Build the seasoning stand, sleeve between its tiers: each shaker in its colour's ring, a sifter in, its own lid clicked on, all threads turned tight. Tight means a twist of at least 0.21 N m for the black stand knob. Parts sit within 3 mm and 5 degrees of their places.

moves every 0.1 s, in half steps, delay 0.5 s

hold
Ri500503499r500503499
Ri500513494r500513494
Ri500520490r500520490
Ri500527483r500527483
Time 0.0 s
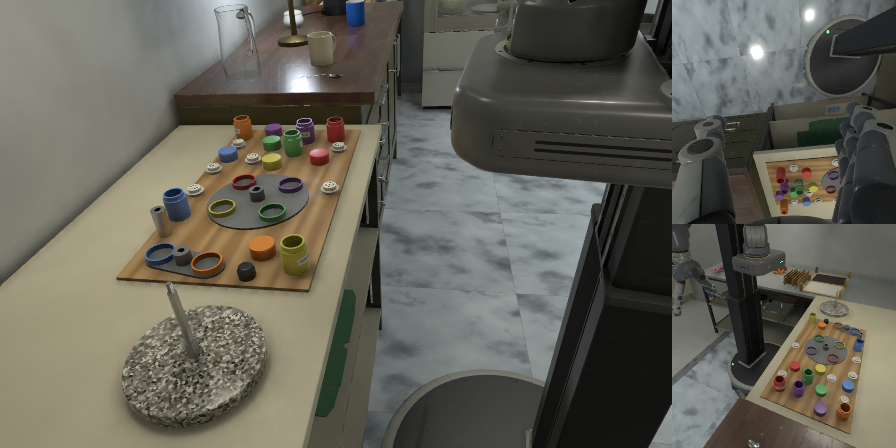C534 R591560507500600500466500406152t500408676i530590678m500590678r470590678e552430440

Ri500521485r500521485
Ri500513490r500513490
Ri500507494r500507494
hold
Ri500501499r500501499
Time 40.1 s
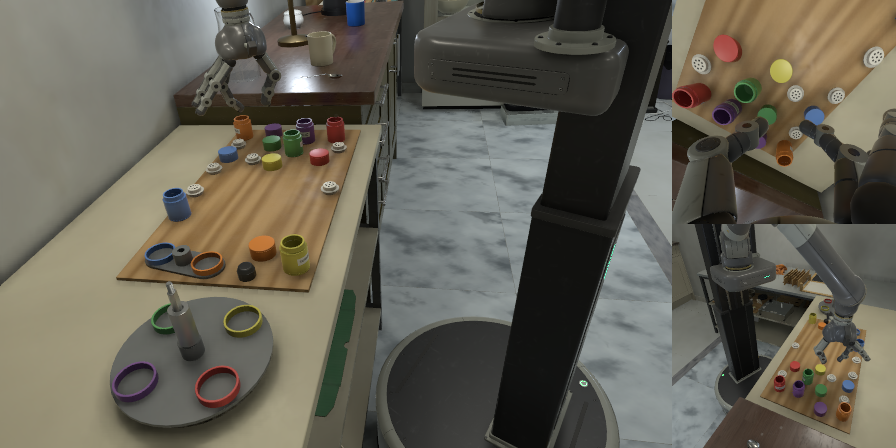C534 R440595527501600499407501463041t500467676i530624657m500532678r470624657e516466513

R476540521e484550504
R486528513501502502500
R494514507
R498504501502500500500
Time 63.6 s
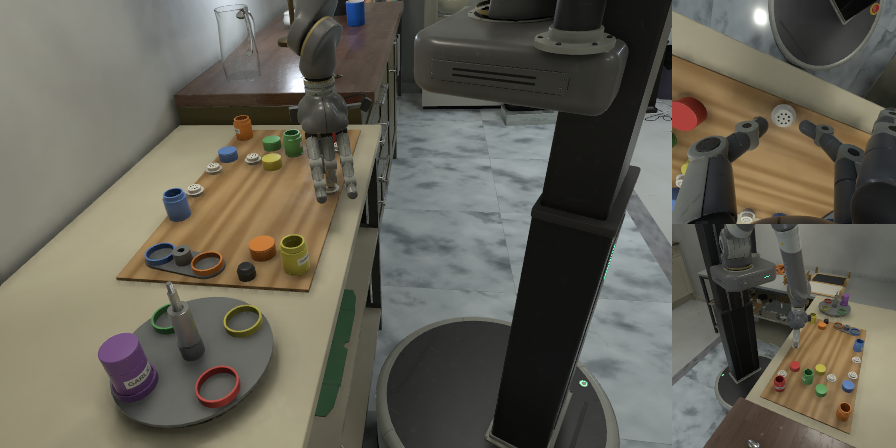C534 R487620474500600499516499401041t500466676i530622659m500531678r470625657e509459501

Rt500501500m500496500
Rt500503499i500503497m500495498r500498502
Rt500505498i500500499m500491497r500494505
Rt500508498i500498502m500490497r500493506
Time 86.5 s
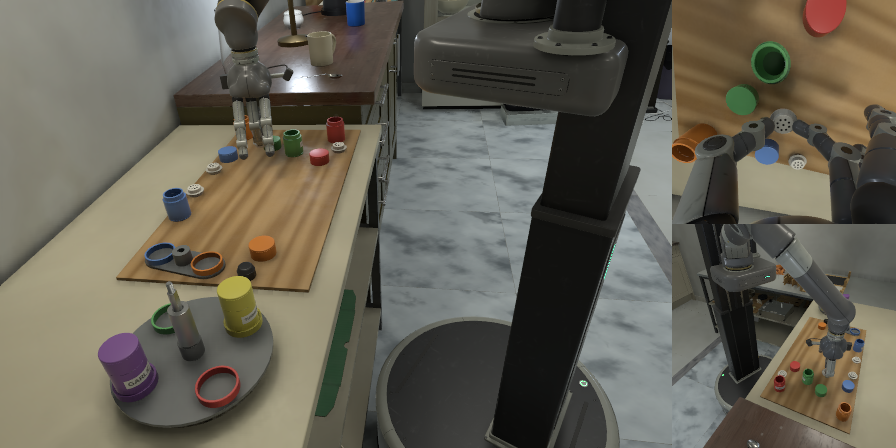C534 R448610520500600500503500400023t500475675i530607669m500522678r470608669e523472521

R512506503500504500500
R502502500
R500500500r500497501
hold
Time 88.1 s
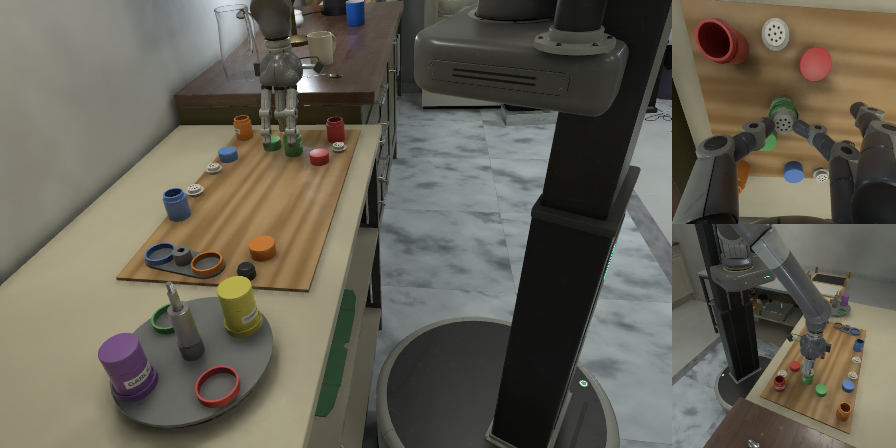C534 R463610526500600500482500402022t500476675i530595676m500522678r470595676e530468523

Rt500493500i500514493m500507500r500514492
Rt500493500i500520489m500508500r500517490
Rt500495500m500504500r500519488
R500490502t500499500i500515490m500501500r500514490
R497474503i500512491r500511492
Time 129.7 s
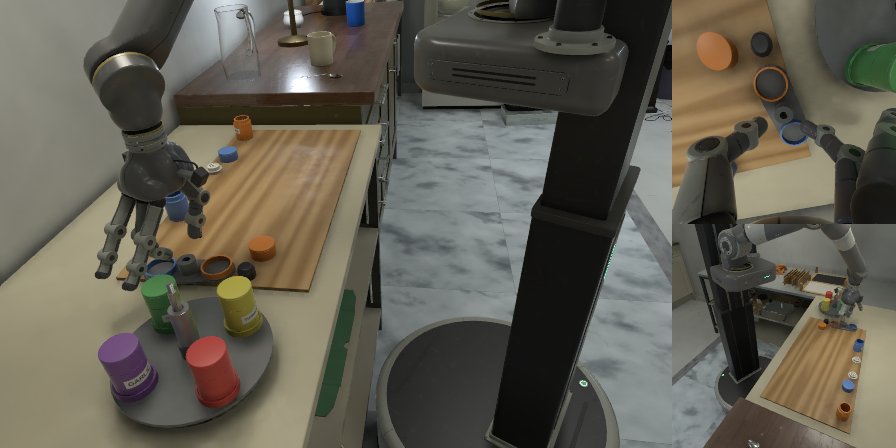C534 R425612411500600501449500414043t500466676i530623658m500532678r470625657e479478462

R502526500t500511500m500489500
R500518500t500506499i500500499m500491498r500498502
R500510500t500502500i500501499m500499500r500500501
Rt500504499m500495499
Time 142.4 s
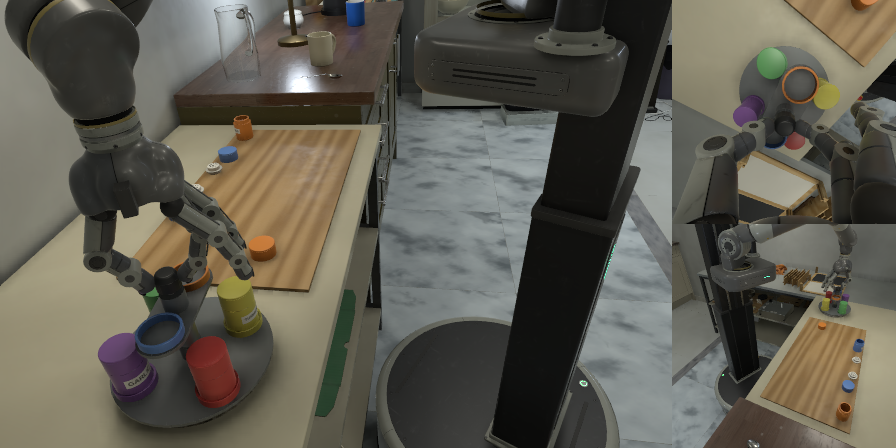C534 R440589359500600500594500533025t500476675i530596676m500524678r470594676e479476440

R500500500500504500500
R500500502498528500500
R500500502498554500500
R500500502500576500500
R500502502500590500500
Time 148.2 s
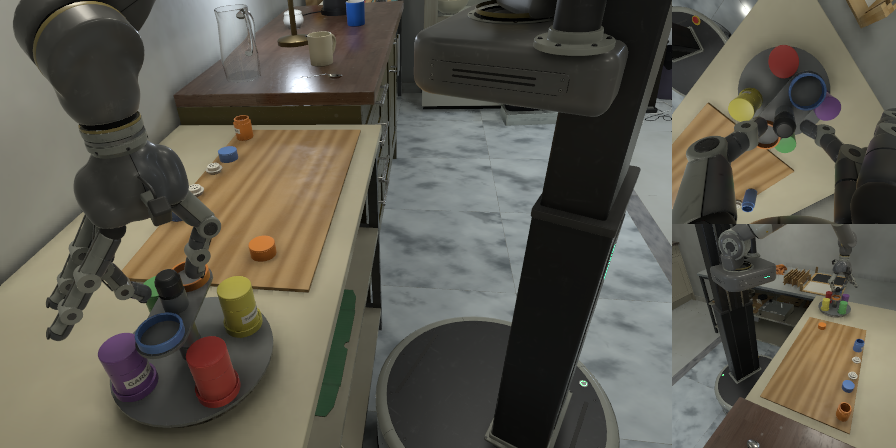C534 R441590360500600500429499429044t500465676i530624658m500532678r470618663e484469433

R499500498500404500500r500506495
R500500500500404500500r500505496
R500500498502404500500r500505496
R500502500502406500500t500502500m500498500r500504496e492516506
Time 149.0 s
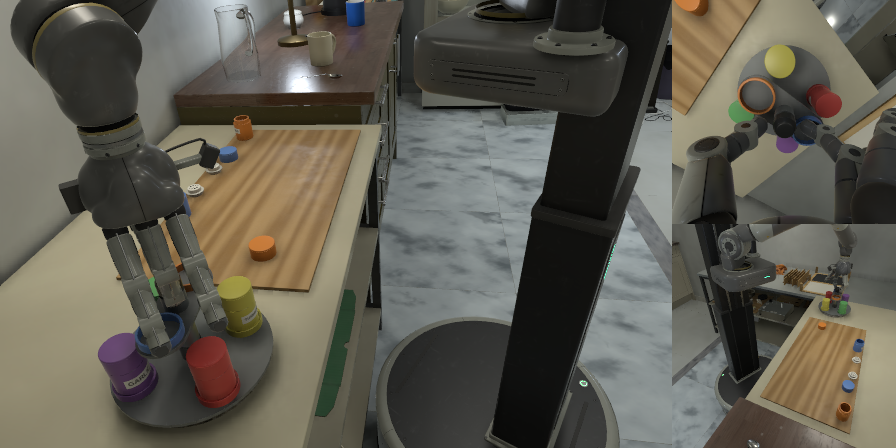C534 R440591360500600500565500424044t500465676i530623658m500532678r470621660e480475438

R500500500500494500500t500504501i500502498
R500498500500500500500m500501500
R502498500500524500500t500502499m500496499
R502500500500554500500t500512495i500499500m500480493r500501499
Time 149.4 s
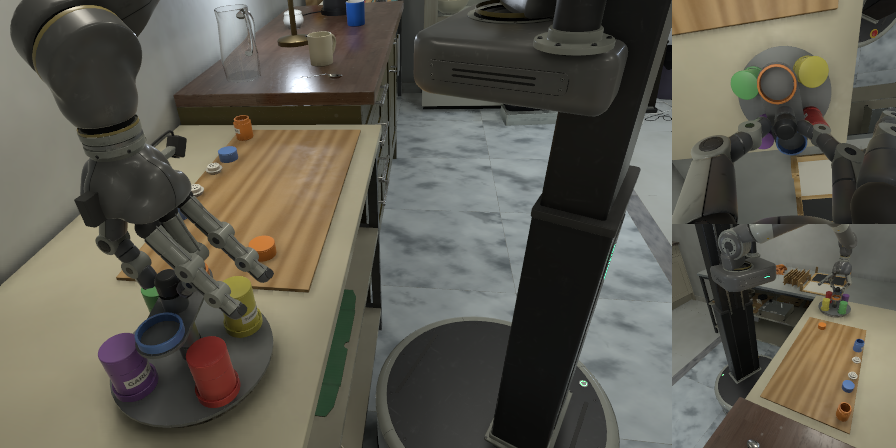C534 R440591360500600500596500471032t500471676i530623658m500526678r470621661e479477439

R501502502500578500500t500522491i500496503m500466486r500497502e514474477
R501500502500596500500t500526489i500493505m500462482r500493505e530448452
R501498502500604500500t500525489i500494504m500464483r500493505e540442440
R500498502500602500500i500497502r500496503
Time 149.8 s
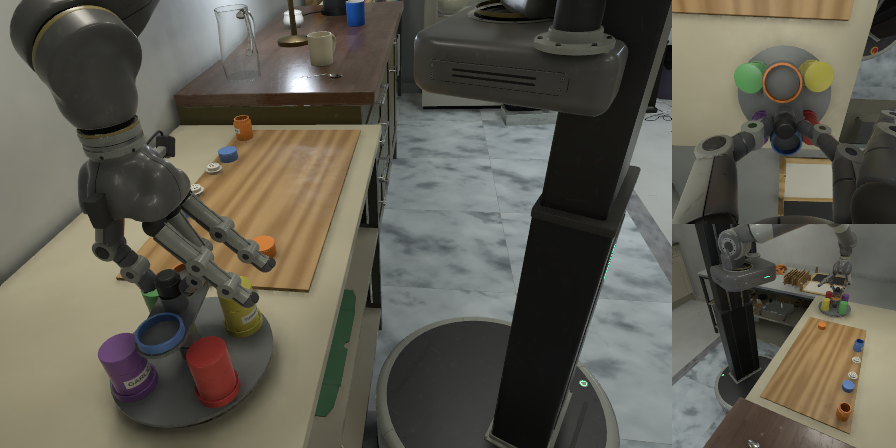C534 R440591360500600500598500478030t500474676i530622659m500527678r470621660e479477439

R500498502500602500500t500524490i500499500m500465484r500499500
R501498502500602500500r500501499
R501498502500600500500
R501498502500600500500
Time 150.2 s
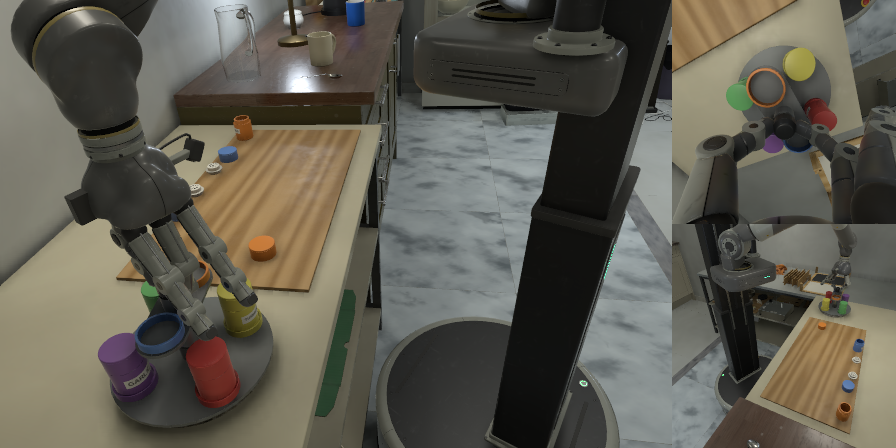C534 R440591360500600500566500424024t500476675i530612668m500523676r470612668e485468430

R502498500500602500500t500523491i500505497m500466485r500504497
R502498500500606500500
R502498500500606500500
R502498500500606500500m500467485
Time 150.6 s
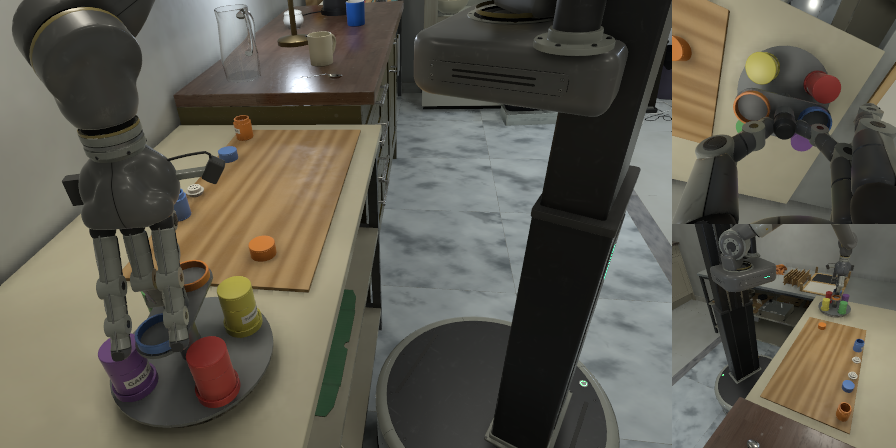C534 R440591360500600500493500400024t500476675i530603673m500523677r470604673e488464425

R502498499500606500500t500522491
R502498499500606500500
R502498499500606500500
R500498498500606500500
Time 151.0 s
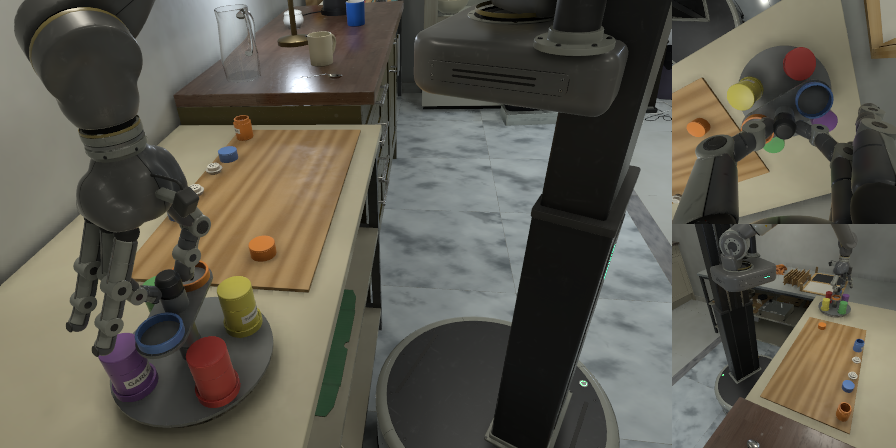C534 R441591360500600500424500435024t500476675i530607671m500523677r470602674e492461419

R500500498500606500500
R500500498500606500500
R500498498500606500500
R500498498500606500500t500521491m500468486r500506496
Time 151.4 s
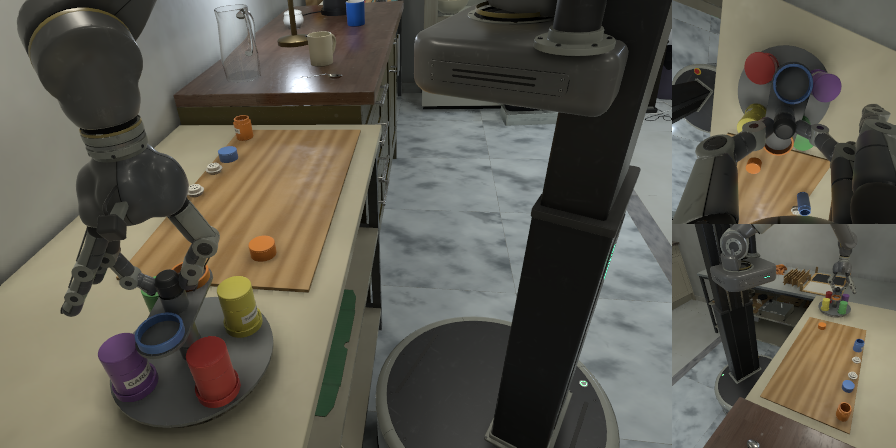C534 R441591360500600500401500511024t500476675i530608670m500524677r470602674e496459413

R500500500500596500500
R500498500500582500500
R500498500500556500500
R500500500500524500500
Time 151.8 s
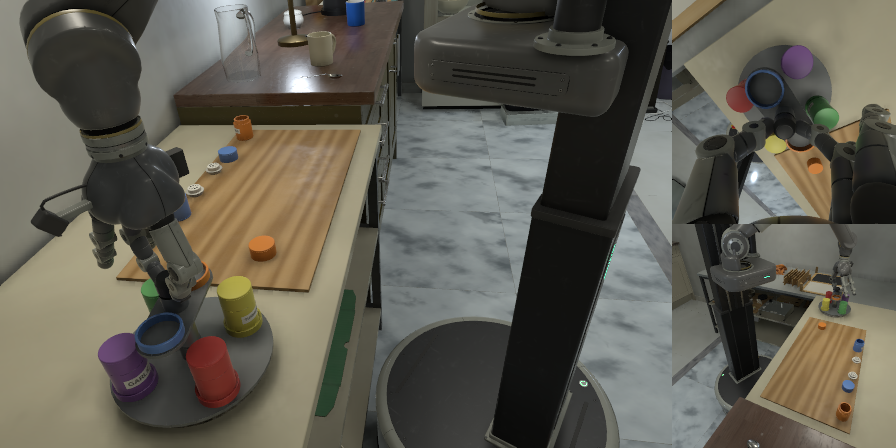C534 R441591360500600500432500573024t500476675i530608670m500524677r470602674e499458408

hold
R500498500
hold
R500498500500502500500t500511496m500483494r500503498
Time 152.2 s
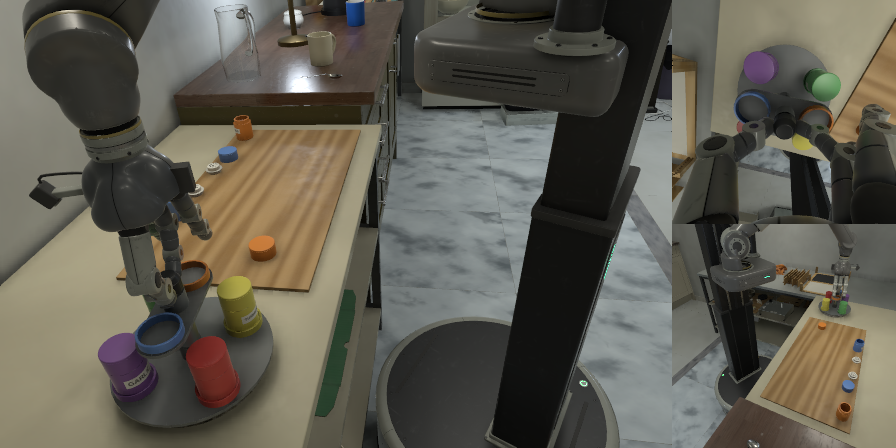C534 R441591360500600500499500600024t500476675i530608670m500524677r470603674e503458401

R500498500500504500500t500499500m500499500r500501500
R500500500500504500500t500498500m500501500
Rt500497500m500502500
R500500500500486500500t500497500m500503500r500500501
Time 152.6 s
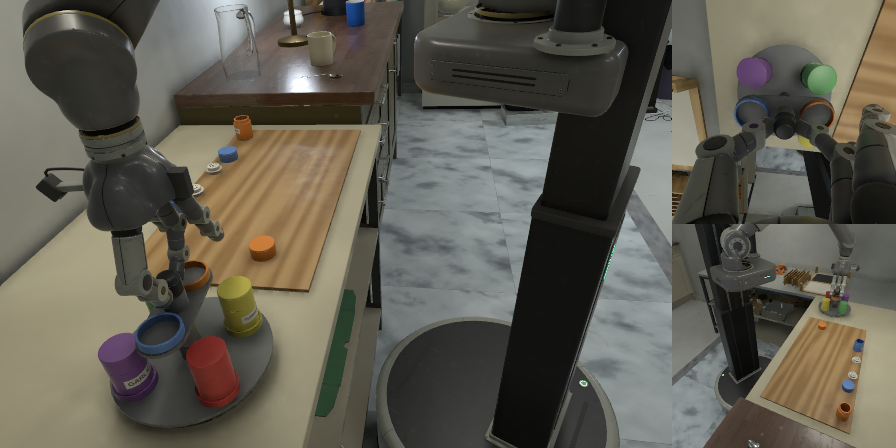C534 R441591360500600500509500600024t500476675i530608670m500524677r470603673e504458400

R502500500500460500500t500493500i500505497m500506500r500506496
R501500502500434500500i500507495m500506500r500514491
R501500502500414500500t500495500m500503500r500517488e478500532
R500500502500404500500i500511491m500501501
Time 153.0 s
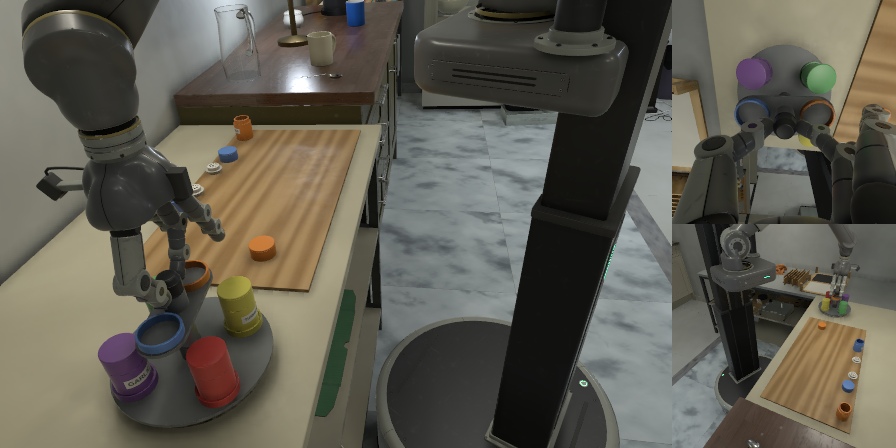C534 R441591360500600500512500599029t500474675i530608670m500526677r470603673e504458400

R500500502500402500500i500509492r500509493
R501500502500402500500i500509492r500505495
R501498502500402500500t500499500i500509492
R500498502500402498500i500509492r500505496
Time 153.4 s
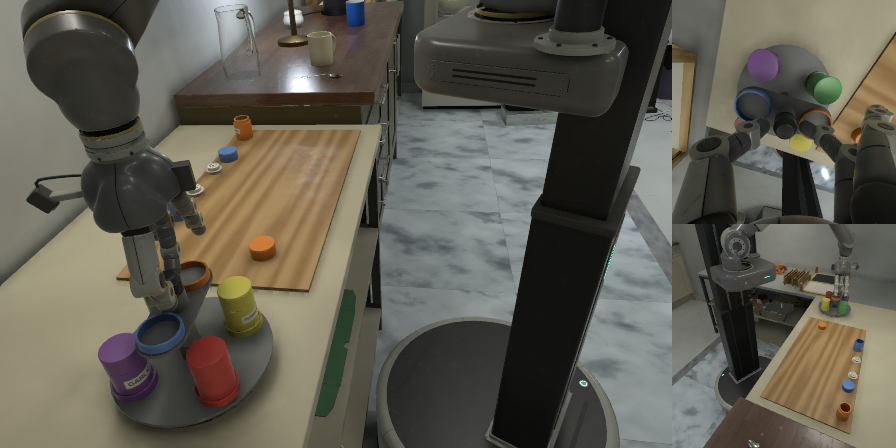C534 R441591360500600500475500597040t500468675i530612667m500532677r470612667e503458402

R500500502500402498500i500505496r500503497
R500502502498402500500i500504497
R500500502498402500500i500501499r500505496
R500498502500402500500r500503497
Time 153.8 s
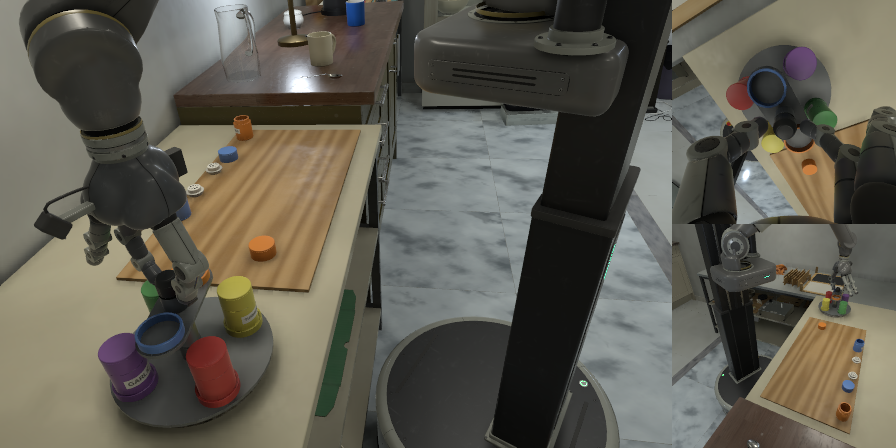C534 R441591360499600501410499544043t500466675i530620661m500532678r470620661e497458410

R498500500500402500500
R500500500500402500500i500502498r500505496
R500500502502402500500r500503497
R500500500502402500500
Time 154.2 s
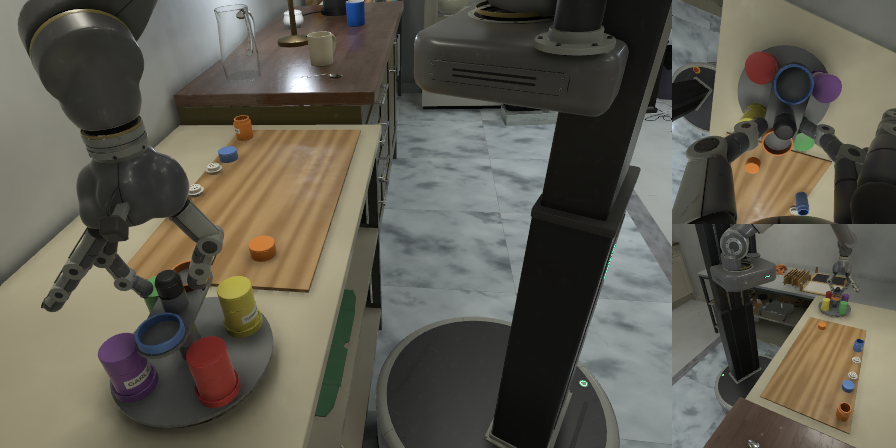C534 R441591360500600500402500480043t500466675i530625657m500532678r470619662e494460415

R499500498500402498500r500505496
R498500500500402500500r500503497
R498500501500402500500
R500500500500402500500r500505496e484518525
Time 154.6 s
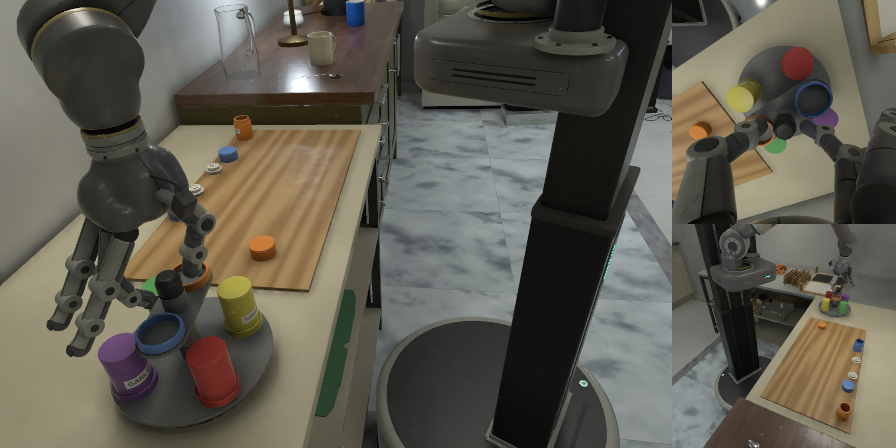C534 R441591360499600500451500413043t500465675i530623659m500532678r470620661e490462422

R500500498500402500500r500508492
R500500500500410500500t500507501i500502498m500491500r500507494
R500500500500424500500t500511501m500489500r500504496
R500500498500446500500t500502500m500496499
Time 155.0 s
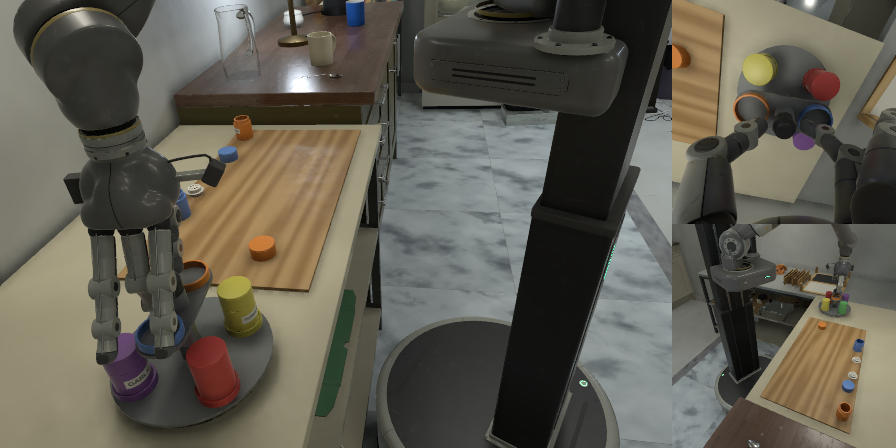C534 R440591360500600500525500403043t500465675i530623659m500532678r470618663e487465426

R500500500500474500500t500510496i500499500m500484494r500499501
R500498502500492500500t500516493i500496504m500473488r500493506
R500498502500498500500t500522491i500493506m500465484
R500498502500516500500t500523491i500493505m500464482r500492506
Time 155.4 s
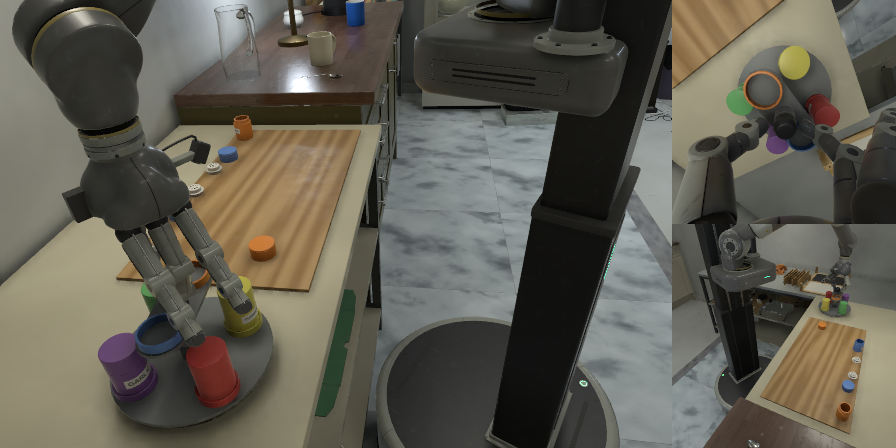C534 R440591360500600500580500440032t500470676i530623659m500526678r470623658e484468430

R500496502500544500500t500524490i500493505m500462481r500492506
R500498502500570500500i500494504r500492506e515480479
R499498504500590500500t500523491i500493505m500462482r500492505
R501496504502600500500i500493504m500463482r500492505
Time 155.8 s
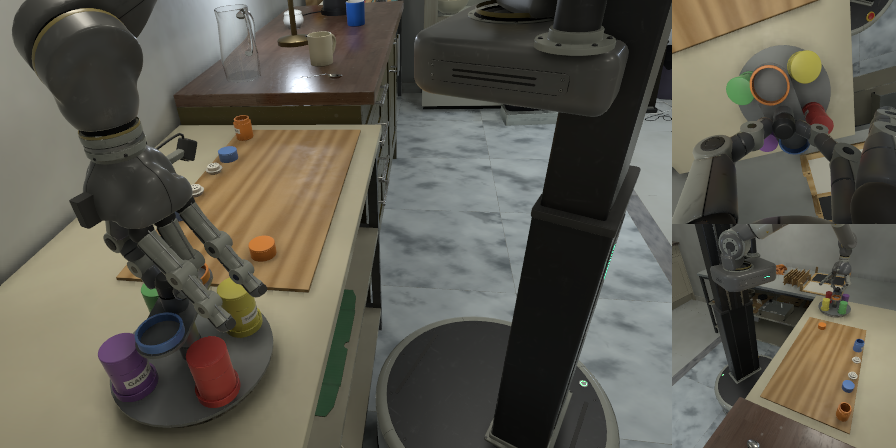C534 R440592360500600500587500451025t500474674i530617663m500522677r470619662e484469431

R501496504502604500500i500496503r500493504
R501498502500604500500r500493504
R501498502500604500500t500522491i500499501
R503498503500606500500i500502499m500464483r500496502
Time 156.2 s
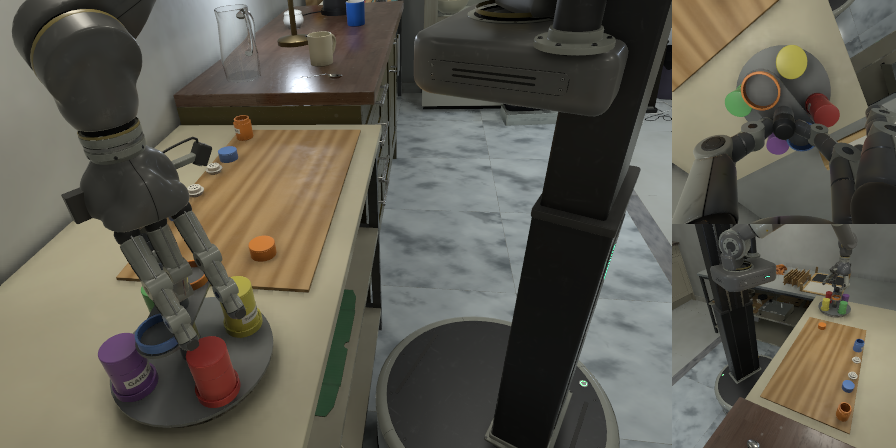C534 R440592360500600500555500416024t500475674i530609669m500522677r470609669e486466427

R503498503500608500500
R504498501500608500500
R504498501502606500500t500521492r500497501
R504498501502606500500
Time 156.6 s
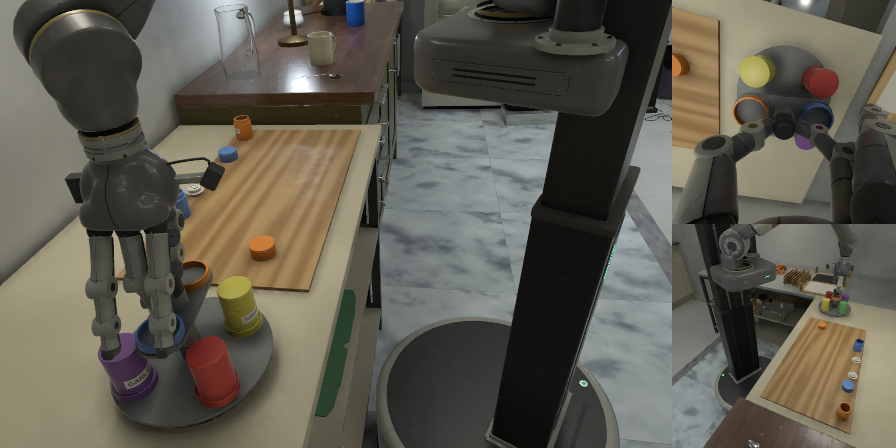C534 R440592360500600500479500402024t500475674i530605672m500523677r470601674e489463422

R504498501500606500500
R502498499500606500500r500498501
R502498499500606500500
R502498499500606500500
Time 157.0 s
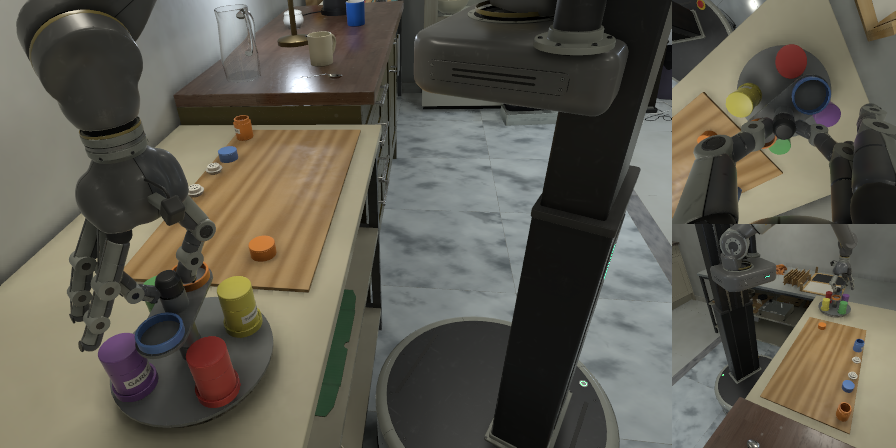C534 R440592360500600500414500449024t500475674i530606672m500523677r470598675e493460416

R502498499500606500500
R502498499500606500500m500465484
R500498498500606500500
R500498498500604500500
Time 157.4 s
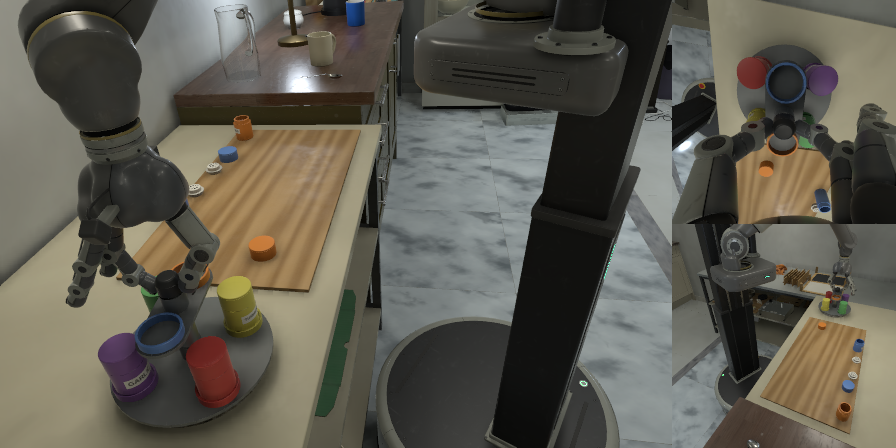C534 R441592360500600500404500528024t500475675i530606672m500522677r470595676e498459409

R500498498500606502500
R499498498500600502500t500520492m500466484
R499498498500584500500
R499498498500562500500
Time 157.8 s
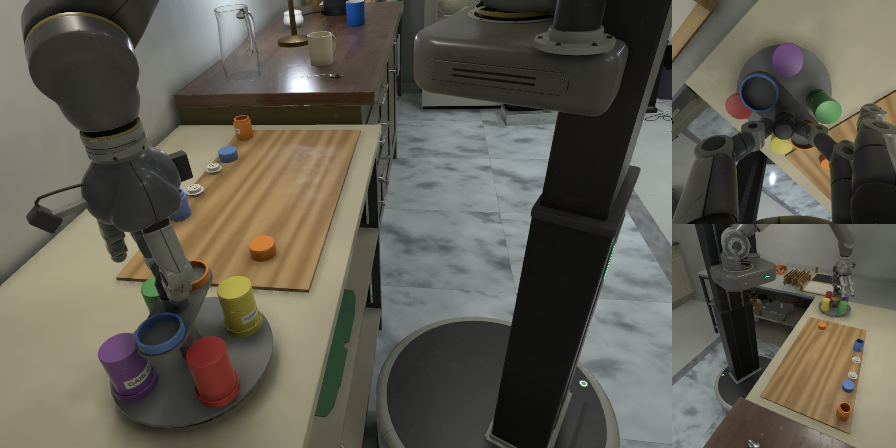C534 R441592360501600500454500589024t500475675i530606672m500523677r470595677e502458402

R498498500500530500500
R498498500500508500500
hold
hold
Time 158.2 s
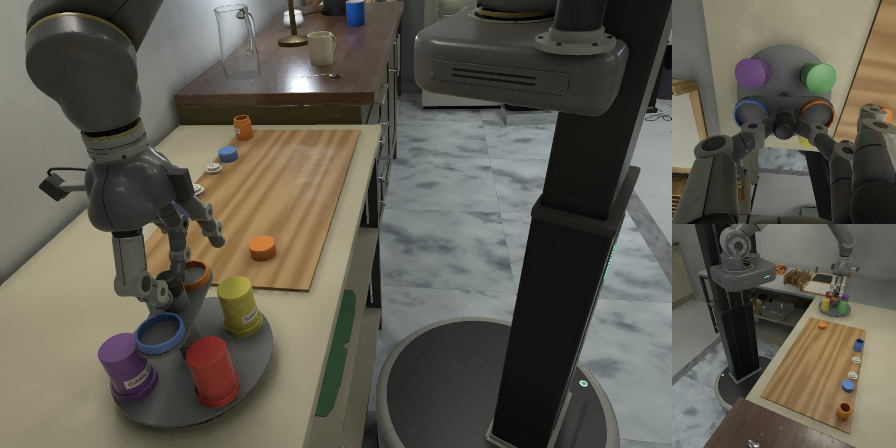C534 R441592360500600500527500596024t500475675i530606672m500523677r470595677e507459396

R498498500500500502500t500512496i500501499m500479492
R498498500500504502500t500502499i500501500m500496499
Rt500499500m500501500
R498498500500494500500t500497500i500501499m500502500
